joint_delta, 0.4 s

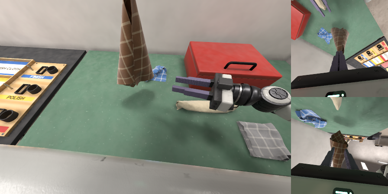R joints 40 73 -57 124 147 -25 -80, 422 -87 979, 31 93 -18, -95 32 0, 41. L joints 148 2 -109 64 123 -107 103, 454 61 1246, 31 27 -91, -76 65 -6, 2. Torso joints 309. Base. Head 6 54. Camera 142 7 1268, 58 6 -81, 10 -99 0

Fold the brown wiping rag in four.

R494500495516493530506500 L488485484453526475614498 B500500500
